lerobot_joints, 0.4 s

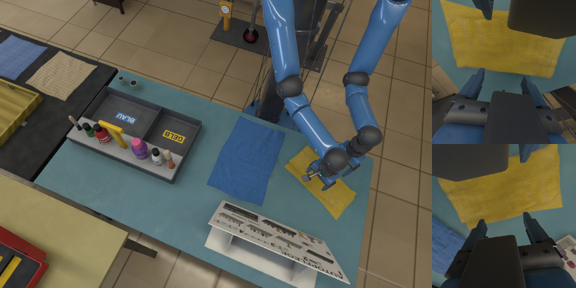R joints -22 36 59 6 -96 -101, 592 16 900, -6 10 -99, 84 55 1, 82. L joints -11 15 93 4 -103 -45, 531 112 900, 8 -9 -99, -83 -55 -2, 82. Torso joints 737. Base. Camera 951 -425 1911, -45 2 -89, 0 100 2
{"right_j1.pos": -21.8, "right_j2.pos": 36.4, "right_j3.pos": 58.7, "right_j4.pos": 6.5, "right_j5.pos": -95.9, "right_j6.pos": -101.0, "right_grip.pos": 87, "left_j1.pos": -10.9, "left_j2.pos": 14.7, "left_j3.pos": 93.2, "left_j4.pos": 4.3, "left_j5.pos": -102.5, "left_j6.pos": -44.6, "left_grip.pos": 87, "t1.pos": 736.9, "forward.pos": 0.0, "left.pos": 0.0, "turn_left.pos": 0.0}

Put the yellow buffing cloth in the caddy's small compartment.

{"right_j1.pos": -21.6, "right_j2.pos": 38.6, "right_j3.pos": 54.3, "right_j4.pos": 6.8, "right_j5.pos": -95.0, "right_j6.pos": -104.7, "right_grip.pos": 87, "left_j1.pos": -11.4, "left_j2.pos": 14.7, "left_j3.pos": 92.9, "left_j4.pos": 4.8, "left_j5.pos": -102.3, "left_j6.pos": -40.2, "left_grip.pos": 87, "t1.pos": 736.9, "forward.pos": -0.1, "left.pos": 0.1, "turn_left.pos": 0.0}
